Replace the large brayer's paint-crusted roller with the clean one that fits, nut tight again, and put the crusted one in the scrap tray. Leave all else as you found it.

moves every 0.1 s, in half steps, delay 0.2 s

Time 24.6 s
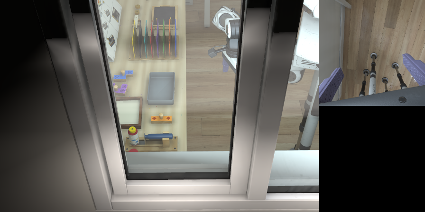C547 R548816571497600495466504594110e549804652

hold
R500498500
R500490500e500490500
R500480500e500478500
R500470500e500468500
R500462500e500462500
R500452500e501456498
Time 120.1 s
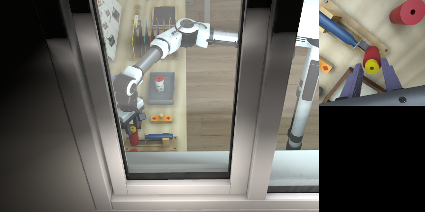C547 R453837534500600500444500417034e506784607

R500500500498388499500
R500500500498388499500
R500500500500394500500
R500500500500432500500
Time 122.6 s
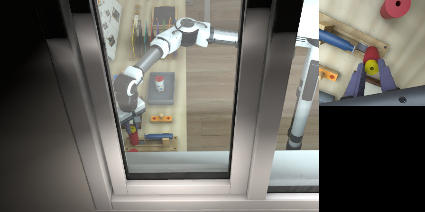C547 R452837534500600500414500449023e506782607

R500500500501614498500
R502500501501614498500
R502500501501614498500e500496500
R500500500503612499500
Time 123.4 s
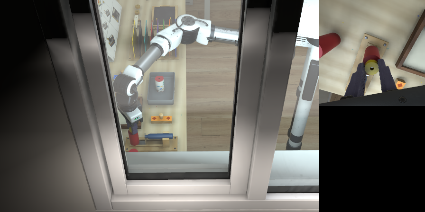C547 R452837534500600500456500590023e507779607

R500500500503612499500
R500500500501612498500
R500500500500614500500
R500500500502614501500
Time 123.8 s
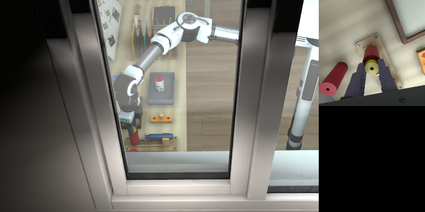C547 R453837534500600500536500593023e507776606

R500500500503612499500
R500500500501612498500
R500500500501614498500
R500500500501606498510
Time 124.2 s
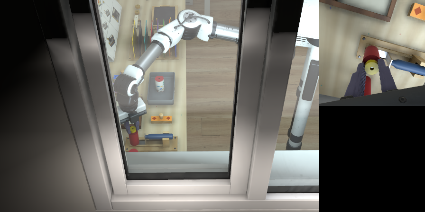C547 R453837534499600500593500536023e508773606

R500500500500568500500
hold
hold
R500498500501500498500
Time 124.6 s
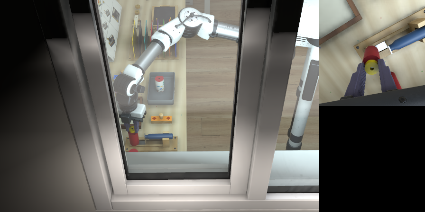C547 R452838534499600500595500468029e509770605

hold
R500500500
hold
hold
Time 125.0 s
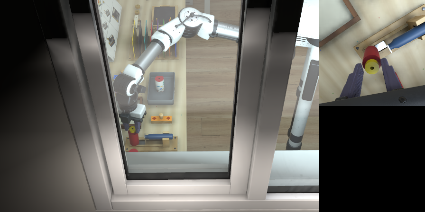C547 R453837534500600500594500466033e509770605

R500500500500454500500
R500500500497408501500
R500500500497388501500
R500500500497388501500
R500500500500386500500
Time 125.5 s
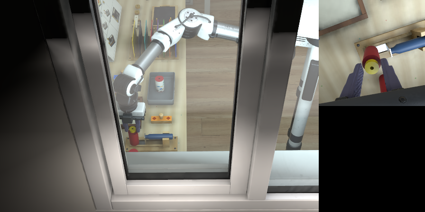C547 R452837534500600500600500498033e508771605

R500502500500386500500
R500502500499386502500
R500500500497388501500
R500500500498388499500
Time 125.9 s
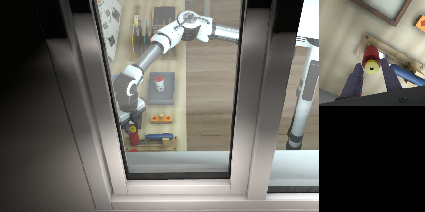C547 R453837534500600500569500572033e507775606

R500500500498388499500
R500500500499386502500
R500500500499386502500
R500500500498388499500
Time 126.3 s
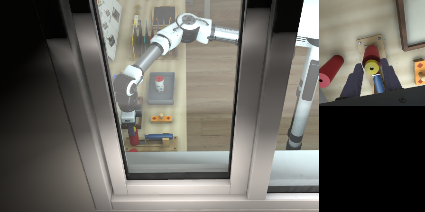C547 R453837534500600500494500600033e507778607

R500500500498388499500
R500500500497386501500
R500500500497386501500
R500500500500388500500
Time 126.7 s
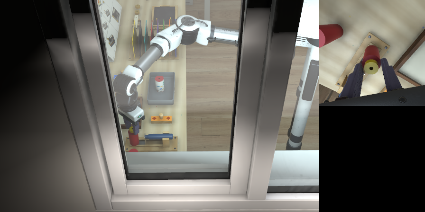C547 R452837534500600500422500563033e506780607

R500500500500388500500
R500500500498386499500
R500500500497386501500
R500500500497388501500
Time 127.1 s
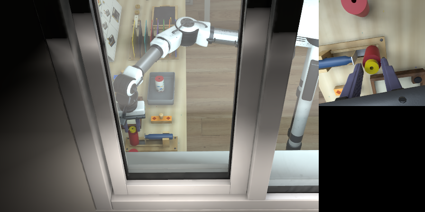C547 R453837534500600500401500485033e506782607

R500500500498388499500
R500500500500388500500
R500500500499386502500
R500500500497386501500
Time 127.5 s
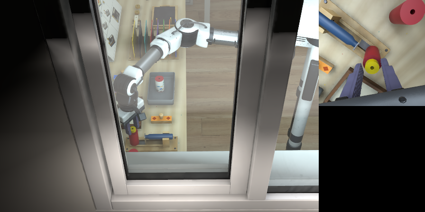C547 R453837534500600500444500417033e506784607

R500500500498388499500
R500502500500388500500
R500502500500394500500
R500500500500432500500
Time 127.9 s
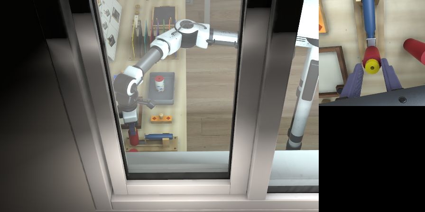C547 R452837534500600500523500403033e506785608

hold
R500500500500496500500
R500500500500500500467
hold
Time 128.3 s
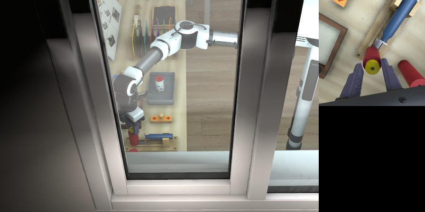C547 R453837534500600500567500426033e506786607

hold
hold
hold
hold
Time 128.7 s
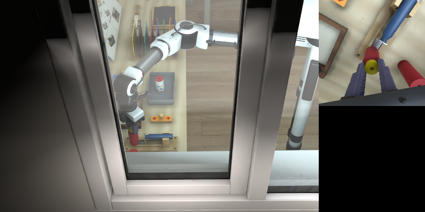C547 R453837534500600500567500426023e506786607

R500500500500508500500
R500500500500546500500
R500500500500588500500
R500500500502608501500
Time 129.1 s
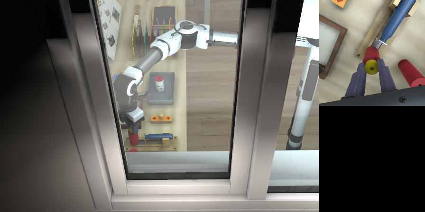C547 R453837534500600500563500422022e506786607

R500500500502612501500
R500500500500612500500
R500500500500614500500
R500500500503614499500
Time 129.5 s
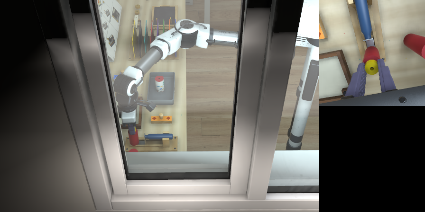C547 R453838534500600500490500400022e506785607

R500500500503612499500
R500500500503612499500
R500500500503614499500
R502500501503614499500
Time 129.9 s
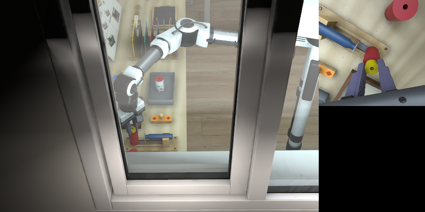C547 R452838534500600500420500440022e506783607

R502500501503614499500
R502500501501612498500e500498500
R500500500501612498500
R500500500501614498500
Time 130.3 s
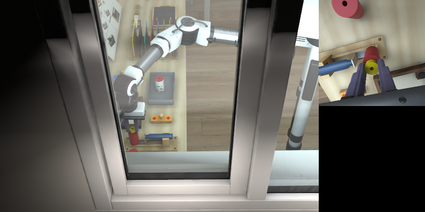C547 R452838534500600500402500519022e506781607

R500500500503614499500
R500500500503612499500
R502500501501612498500
R503500499501614498500
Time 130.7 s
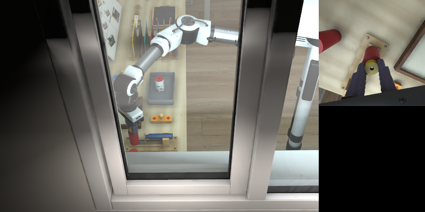C547 R452838534500600500447500585022e506780607

R501500498501614498500
R501500498501614498500
R500500500501612498500
R500500500503612499500
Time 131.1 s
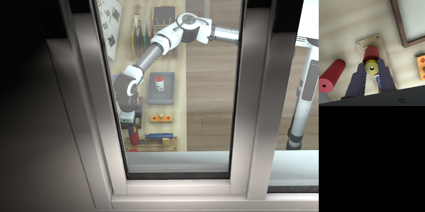C547 R453838534500600500527500596022e507777607

R500500500503614499500
R500500500500614500500
R500500500500614500500
R498500499500612500500
